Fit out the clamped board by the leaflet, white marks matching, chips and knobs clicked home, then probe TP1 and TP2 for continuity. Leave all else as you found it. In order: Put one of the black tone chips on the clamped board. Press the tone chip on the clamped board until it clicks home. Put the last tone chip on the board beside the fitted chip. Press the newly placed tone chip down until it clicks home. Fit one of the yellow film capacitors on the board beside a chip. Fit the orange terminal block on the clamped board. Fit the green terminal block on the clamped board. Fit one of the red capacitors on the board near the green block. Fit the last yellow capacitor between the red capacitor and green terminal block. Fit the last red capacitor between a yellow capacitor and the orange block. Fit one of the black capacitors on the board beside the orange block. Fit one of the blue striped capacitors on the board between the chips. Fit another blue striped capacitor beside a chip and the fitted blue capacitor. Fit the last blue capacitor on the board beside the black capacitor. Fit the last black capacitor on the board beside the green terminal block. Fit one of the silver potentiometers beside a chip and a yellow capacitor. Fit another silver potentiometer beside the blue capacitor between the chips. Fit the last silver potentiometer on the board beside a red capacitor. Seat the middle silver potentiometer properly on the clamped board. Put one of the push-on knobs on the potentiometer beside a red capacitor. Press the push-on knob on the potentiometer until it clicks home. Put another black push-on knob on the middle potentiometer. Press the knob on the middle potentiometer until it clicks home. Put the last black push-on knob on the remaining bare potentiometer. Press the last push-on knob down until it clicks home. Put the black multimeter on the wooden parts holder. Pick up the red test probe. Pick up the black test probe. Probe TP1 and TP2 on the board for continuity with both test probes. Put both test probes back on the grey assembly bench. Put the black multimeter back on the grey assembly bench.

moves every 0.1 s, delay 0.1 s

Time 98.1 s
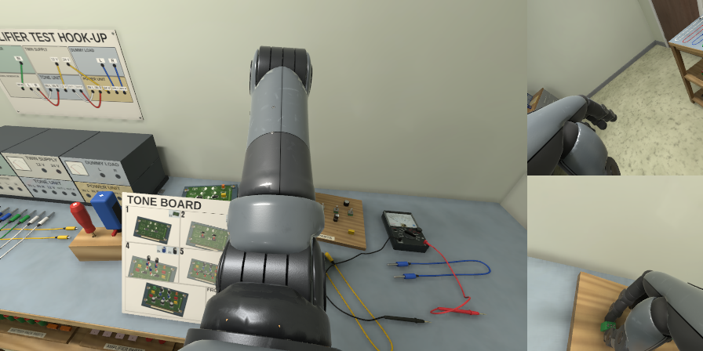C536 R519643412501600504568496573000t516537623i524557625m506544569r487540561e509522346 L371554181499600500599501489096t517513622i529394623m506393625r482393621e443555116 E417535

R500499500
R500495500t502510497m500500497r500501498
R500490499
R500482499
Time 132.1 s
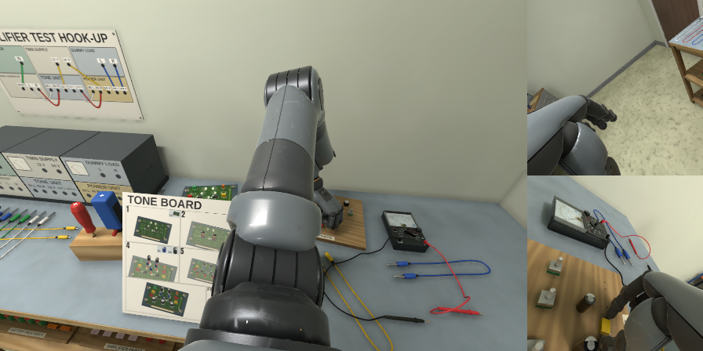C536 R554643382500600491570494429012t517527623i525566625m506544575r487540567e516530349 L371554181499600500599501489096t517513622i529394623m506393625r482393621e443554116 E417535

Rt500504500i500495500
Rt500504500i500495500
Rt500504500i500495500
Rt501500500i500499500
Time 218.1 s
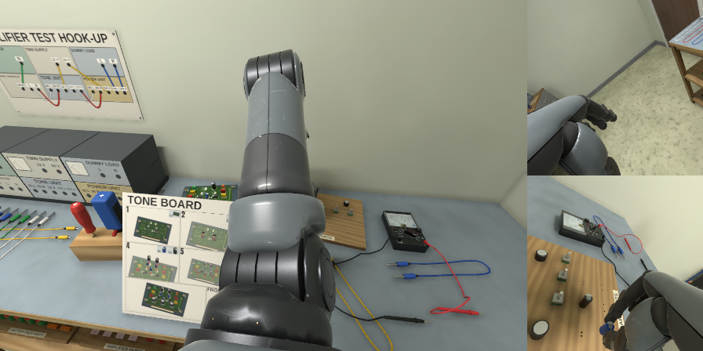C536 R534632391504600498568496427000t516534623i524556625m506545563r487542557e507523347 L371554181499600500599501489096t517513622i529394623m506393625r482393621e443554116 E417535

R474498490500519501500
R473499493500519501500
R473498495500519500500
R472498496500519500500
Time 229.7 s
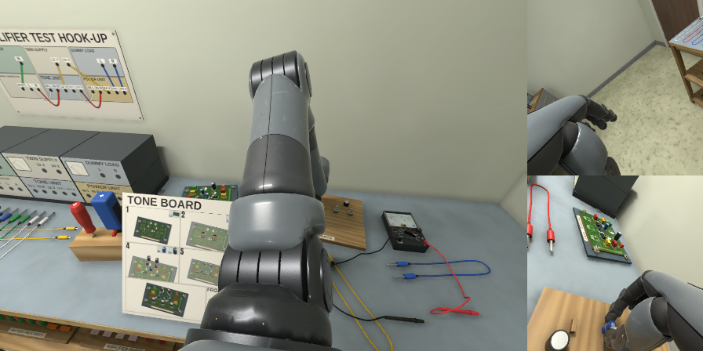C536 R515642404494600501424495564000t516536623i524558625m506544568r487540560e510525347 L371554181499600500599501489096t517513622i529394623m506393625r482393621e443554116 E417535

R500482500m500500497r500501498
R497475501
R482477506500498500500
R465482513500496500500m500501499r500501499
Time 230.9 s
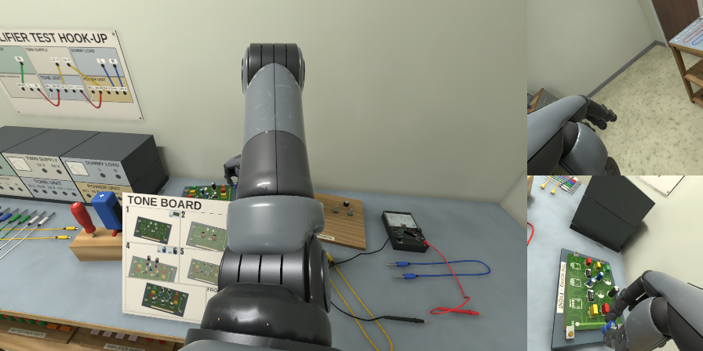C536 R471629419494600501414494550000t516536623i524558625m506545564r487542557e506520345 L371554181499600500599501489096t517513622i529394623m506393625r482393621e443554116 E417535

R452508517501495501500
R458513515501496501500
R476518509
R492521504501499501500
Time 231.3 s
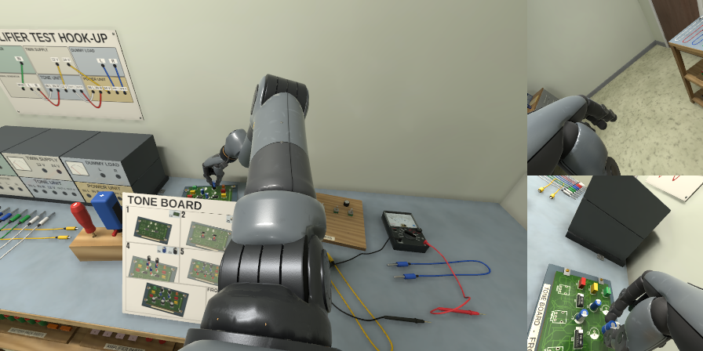C536 R452633426493600501410493544000t516536623i524558625m506545564r487542557e509534351 L371554181499600500599501489096t517513622i529394623m506393625r482393621e443554116 E417535

R498514500
R500505499
hold
hold
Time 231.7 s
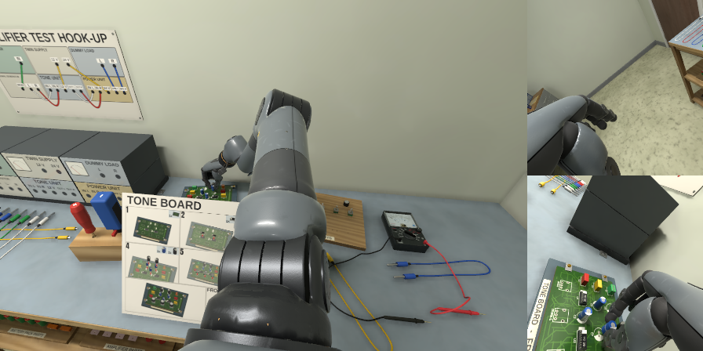C536 R451638426493600502410493543000t516536623i524558625m506545564r487542557e511541353 L371554181499600500599501489096t517513622i529394623m506393625r482393621e443554116 E417535

R500502500500503500500
R500503500500506500500
R501503499499505500500
R501503498499504500500t505511497i499489496r500501500
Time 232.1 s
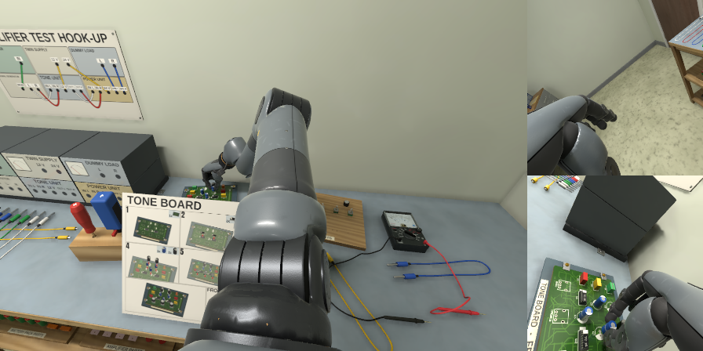C536 R451639426493600502413493548000t516536623i524558625m506545564r487542557e511540353 L371554181499600500599501489096t517513622i529394623m506393625r482393621e443554115 E417535

R500503499
R499503500
R500504500
R500504500
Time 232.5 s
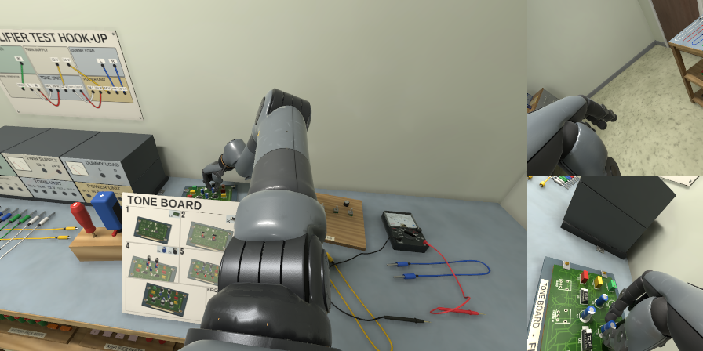C536 R451640426493600502414493551000t517536623i524558625m506545564r486543557e511541353 L371554181499600500599501489096t517513622i529394623m506393625r482393621e443554116 E417535

R500505500
R500506500
R501506500
hold
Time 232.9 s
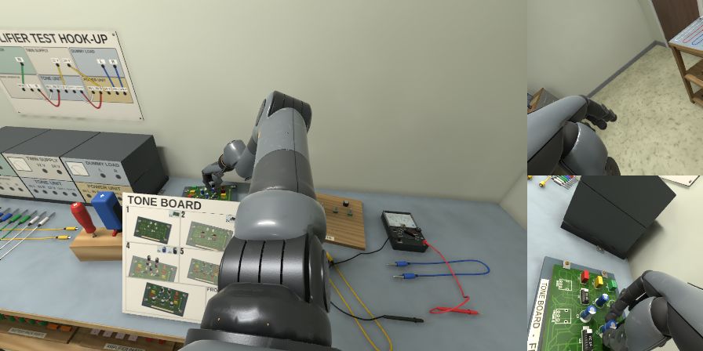C536 R451641426492600502414493551000t517536623i524558625m506545564r486543557e511542354 L371554181499600500599501489096t517513622i529394623m506393625r482393621e443554116 E417535

hold
R501502500
R501499500
R500497500
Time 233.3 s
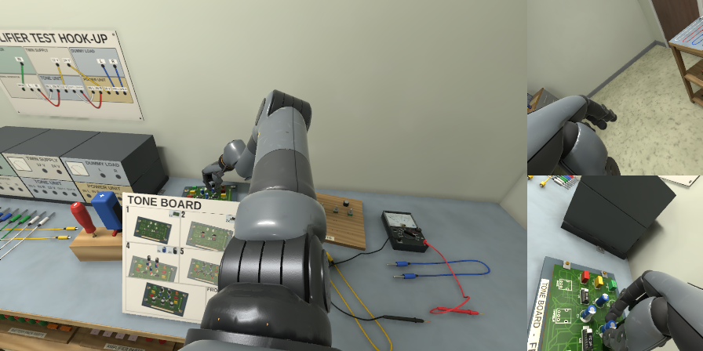C536 R451640426493600502414493550000t517536623i524558625m506545564r486543557e511541353 L371554181499600500599501489096t517513622i529394623m506393625r482393621e443554116 E417535

R500496500
R500496500
hold
hold
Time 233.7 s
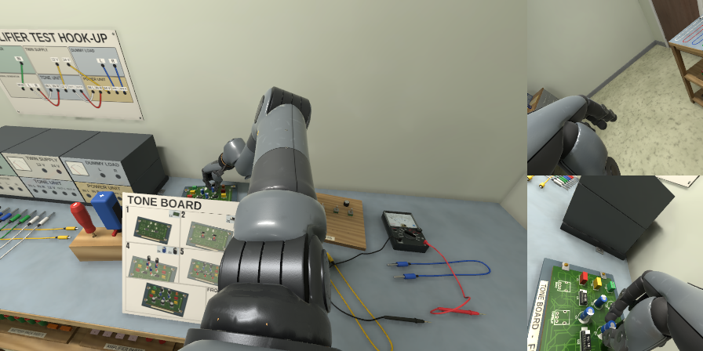C536 R451639426493600502414493551000t517535624i524558625m506545564r486543557e511540353 L371554181499600500599501489096t517513622i529394623m506393625r482393621e443554116 E417535

R500500500t502511497
hold
hold
R500500500501497499500
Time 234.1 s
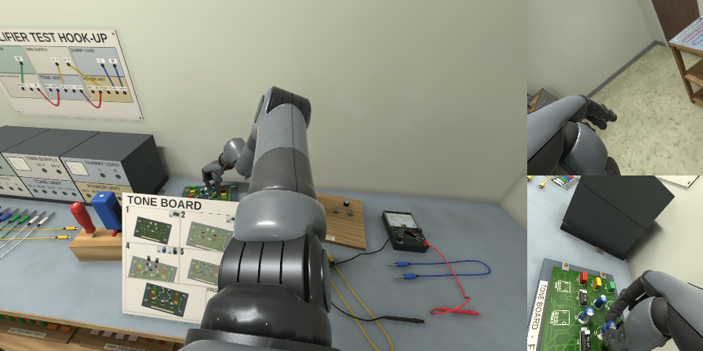C536 R451639426493600501414493551000t516535624i524558625m506545564r486543557e511540353 L371554181499600500599501489096t517513622i529394623m506393625r482393621e443554116 E417535

R500501500501495499500
R500501501501494499500
R500501501501494500500
R500502500500497500500
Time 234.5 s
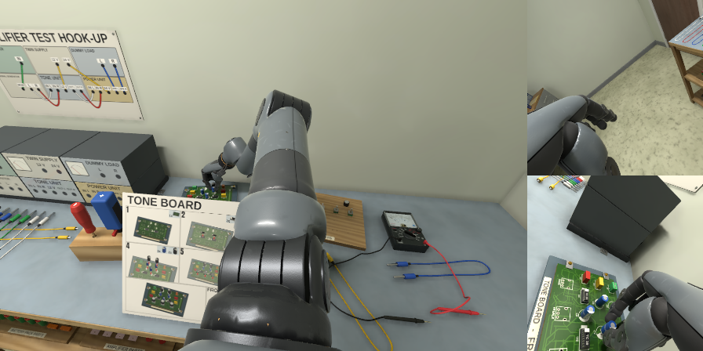C536 R451639426494600503410493544000t516536624i524558625m506545564r486543557e511541353 L371554181499600500599501489096t517513622i529394623m506393625r482393621e443554116 E417535

R500503499
R500503499
R500503500
R500504500
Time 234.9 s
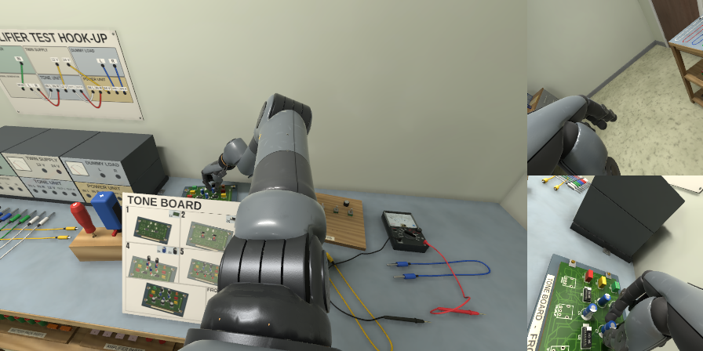C536 R451641426494600502410493543000t516536624i524558625m506545564r486543557e512543353 L371554181499600500599501489096t517513622i529394623m506393625r482393621e443554116 E417535

R501504500
R500502501
R500502500
hold
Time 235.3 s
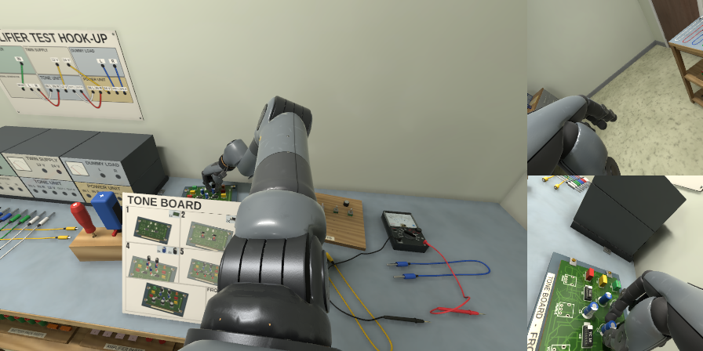C536 R451641426494600503410493543000t516536624i524558625m506545564r486543557e512544354 L371554181499600500599501489096t517513622i529394623m506393625r482393621e443554116 E417535

hold
Rt502508498i499492498
Rt501503499i500497499
Rt500499500i500501500
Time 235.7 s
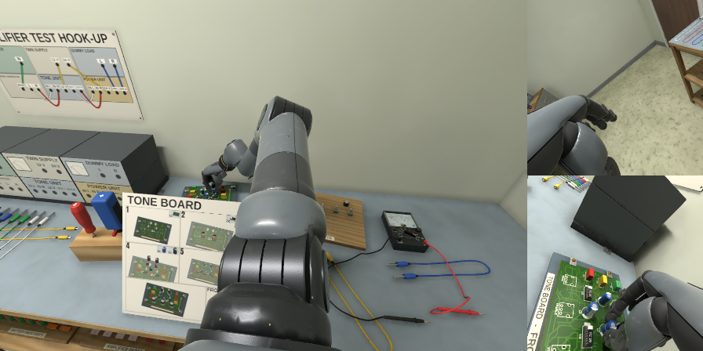C536 R451641426494600503410493543000t516535624i524558625m506545564r486543557e512544354 L371554181499600500599501489096t517513622i529394623m506393625r482393621e443554116 E417535

Rt500499500i500501500
Rt500498500i500502500
Rt500498500i500502500
Rt500496500i500503500
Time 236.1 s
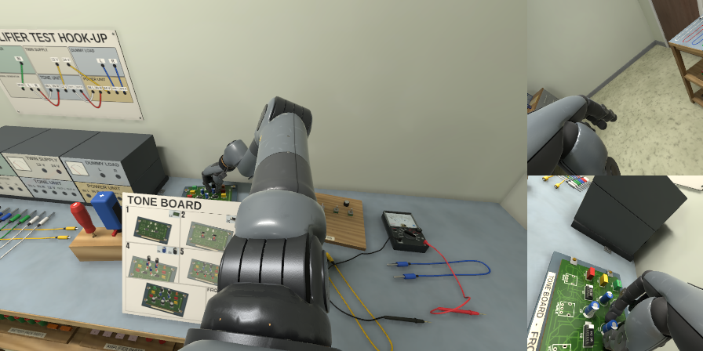C536 R451642426494600502410494543003t516533624i525560625m506545564r486543557e512544353 L371554181499600500599501489096t517513622i529394623m506393625r482393621e443554116 E417535

hold
Ri500501500m500500502r500499501
Rt501499500m500499505r500499505
Rm500498507r500497507
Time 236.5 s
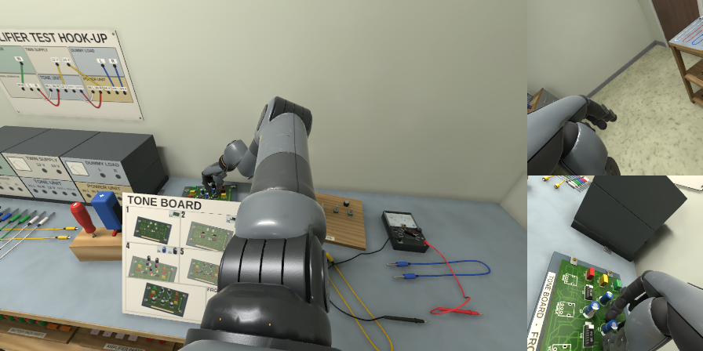C536 R451642426494600502410493543007t516530624i525562625m506545565r486542557e512545354 L371554181499600500599501489096t517513622i529394623m506393625r482393621e443554116 E417535

Rm500499507r500498507
R500499500m500500505
R500494500
R501488500i500501500m500500502r500500501
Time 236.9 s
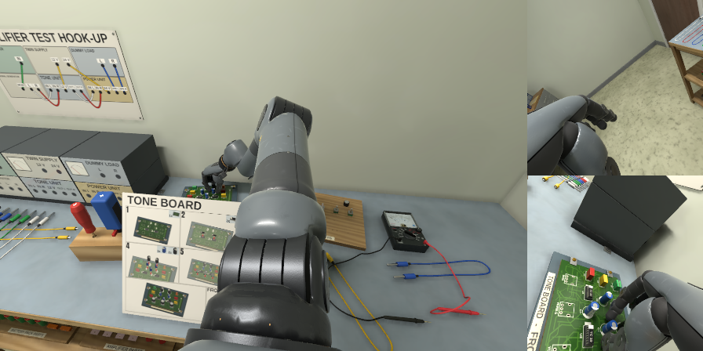C536 R451642426494600502410493543007t517530624i525562625m506544573r487540565e512544354 L371554181499600500599501489096t517513622i529394623m506393625r482393621e443554116 E417535

R505481499r500500501
R512478496500501500500r500500502
R526482490500503500500m500500501
R541489485499505500500
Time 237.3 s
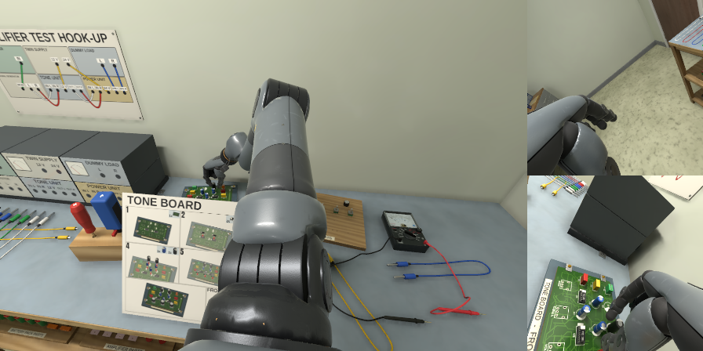C536 R455634425493600503410493544007t517530624i525563625m506544574r487540566e510536352 L371554181499600500599501489096t517513622i529394623m506393625r482393621e443554115 E417535

R549493484499506500500
R551494484499507500500
R551495483499507499500
R551496483499506499500e492486491
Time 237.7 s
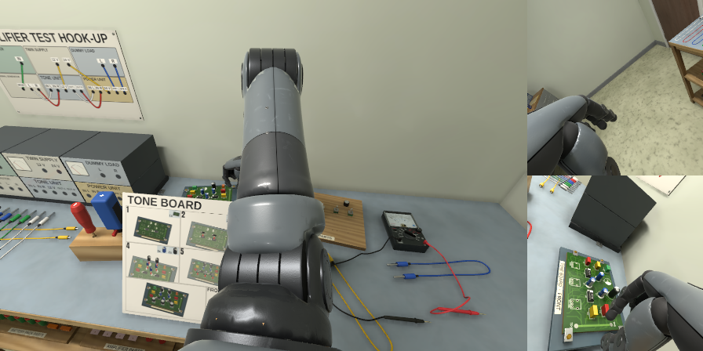C536 R476631418494600503415493552007t517530624i525563625m506544575r487540567e506522346 L371554181499600500599501489096t517513622i529394623m506393625r482393621e443554116 E417535

R550498483499506500500
R550499483499506500500
R550499483499506500500
R550500484499507500500
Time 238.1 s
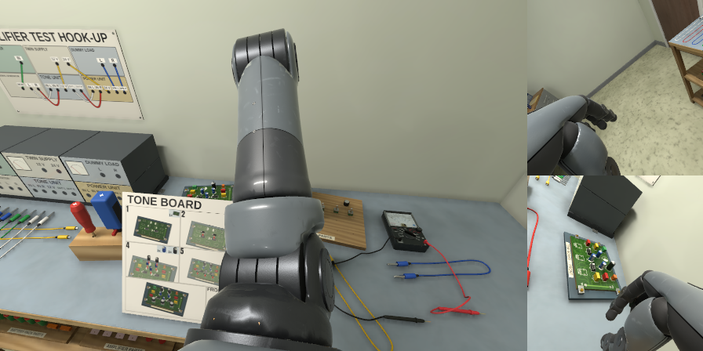C536 R498629411494600503420493560007t517530624i525563625m506544575r487540567e504517343 L371554181499600500599501489096t517513622i529394623m506393625r482393621e443554116 E417535

R550501484499507500500
R550502483499506500500
R550503483499506500500
R550505483499506500500
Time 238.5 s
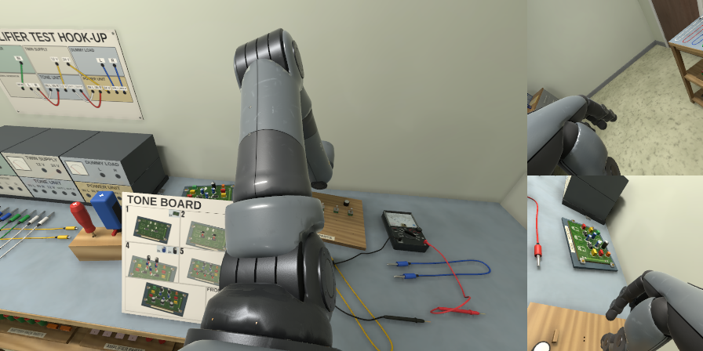C536 R520629405494600503427493567007t517530624i525563625m506544575r487540567e505518344 L371554181499600500599501489096t517513622i529394623m506393625r482393621e443554116 E417535

R550505484500506500500
R549505484500506500500
R547506484499506500500
R543507485499506500500
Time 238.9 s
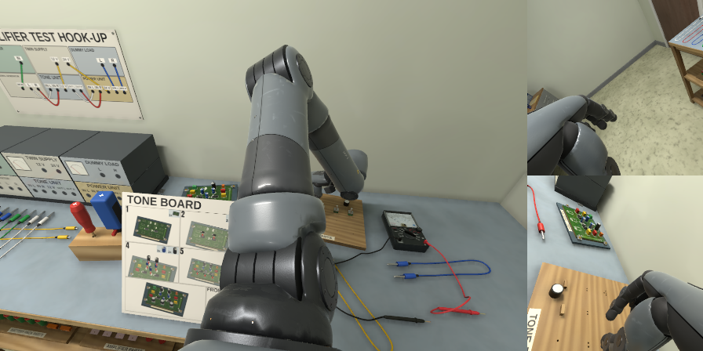C536 R541632398494600503433493574007t517530624i525563625m506544575r487540567e509523347 L371554181499600500599501489096t517513622i529394623m506393625r482393621e443554116 E417535

R532508489500505500500
R520509493
R509506497500501499500
hold
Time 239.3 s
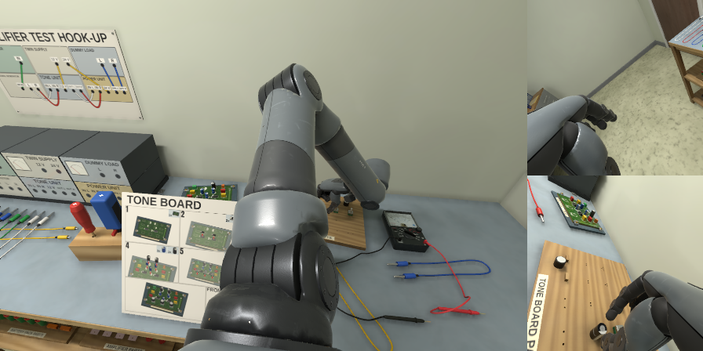C536 R554635394494600503437494578007t517530624i525563625m506544575r487540567e514530350 L371554181499600500599501489096t517513622i529394623m506393625r482393621e443554116 E417535

hold
R500500500
hold
R499504501t500496500i500503500
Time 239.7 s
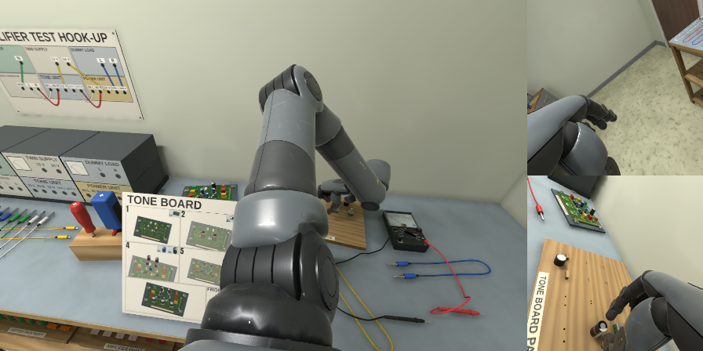C536 R554635394495600503438494578007t517530624i525563625m506544575r487540567e514531350 L371554181499600500599501489096t517513622i529394623m506393625r482393621e443554116 E417535

R495510502
R494513502i500503500
R497511501
R499507500
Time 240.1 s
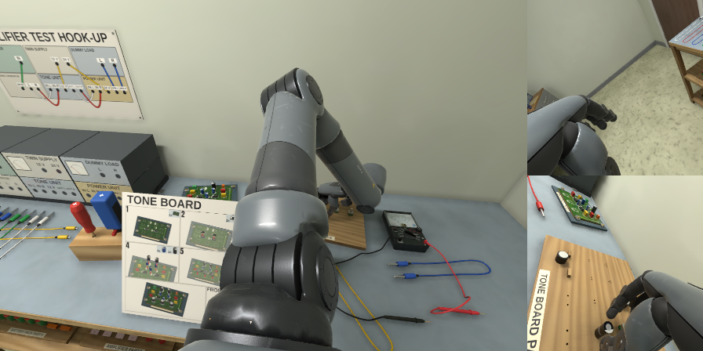C536 R552639394494600503438494578012t517526624i525566625m506544575r487540567e515532350 L371554181499600500599501489096t517513622i529394623m506393625r482393621e443554116 E417535

R500503500
hold
hold
R501500500499500499500t500504500i500497500
Rt500506500i499495500
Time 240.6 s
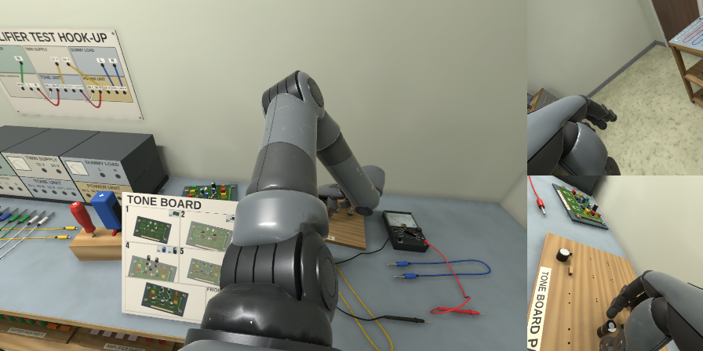C536 R552641394495600503438494578013t517526624i525567625m506544575r487540567e515533350 L371554181499600500599501489096t517513622i529394623m506393625r482393621e443554116 E417535

R501500500t500506500i499495500
Rt500505500i499494500
Rt500505500i499494500
Rt500503500i499496500
